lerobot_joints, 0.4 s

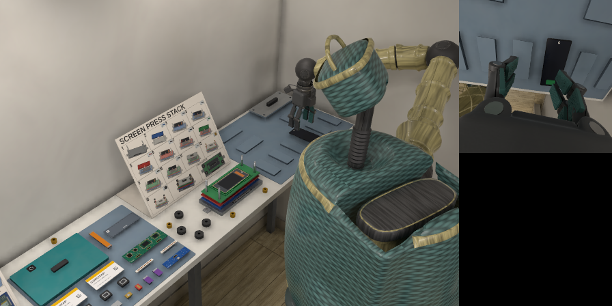R joints 121 59 49 108 102 73 32, 699 -368 105, -1 1 -100, 18 -98 -1, 72. Torso joints 643. Base. Camera -717 855 1306, 68 -43 -59, -52 -85 1
{"j1.pos": 121.5, "j2.pos": 58.5, "j3.pos": 49.2, "j4.pos": 108.1, "j5.pos": 102.0, "j6.pos": 73.0, "j7.pos": 31.7, "grip.pos": 64, "t1.pos": 642.8, "forward.pos": 0.0, "left.pos": 0.0, "turn_left.pos": 0.0}

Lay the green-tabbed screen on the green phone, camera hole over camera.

{"j1.pos": 117.6, "j2.pos": 60.7, "j3.pos": 48.8, "j4.pos": 104.1, "j5.pos": 99.4, "j6.pos": 71.1, "j7.pos": 16.9, "grip.pos": 64, "t1.pos": 643.1, "forward.pos": 0.0, "left.pos": 0.0, "turn_left.pos": 0.0}
